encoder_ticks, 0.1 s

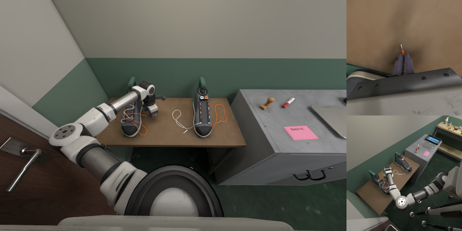R joints -67 86 96 101 95 84 23, 730 145 12, 1 0 -100, -84 -54 -1, 5. Torso joints 618. Base. Camera 246 1 604, 63 1 -77, 1 -100 0
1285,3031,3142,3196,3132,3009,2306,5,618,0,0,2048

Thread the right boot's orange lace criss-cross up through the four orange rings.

1280,3049,3119,3210,3119,3025,2201,0,618,0,0,2048
